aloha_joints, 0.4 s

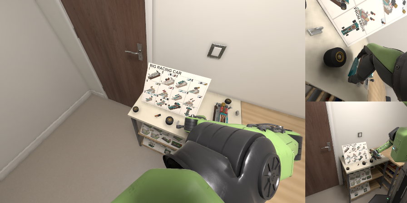R joints -44 53 121 -95 83, 165 -480 44, -44 -25 -86, 48 -88 1, 47, tips 15 4 124, 15 89 126, 6 44 63, -10 41 57. Torso joints 770. Base. Head -38 52. Camera 109 -46 718, 49 -38 -79, -61 -79 0
[-0.759, 0.932, 2.107, -1.666, 1.450, 0.49, 0.015, 0.004, 0.124, 0.015, 0.089, 0.126, 0.006, 0.044, 0.063, -0.010, 0.041, 0.057, 0.770, 0.000, 0.000, 0.000, -0.662, 0.909]

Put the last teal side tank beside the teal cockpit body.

[-0.756, 0.927, 2.101, -1.662, 1.445, 0.34, 0.016, 0.025, 0.123, 0.016, 0.068, 0.125, 0.006, 0.045, 0.063, -0.010, 0.042, 0.056, 0.818, 0.000, 0.000, 0.000, -0.662, 0.909]
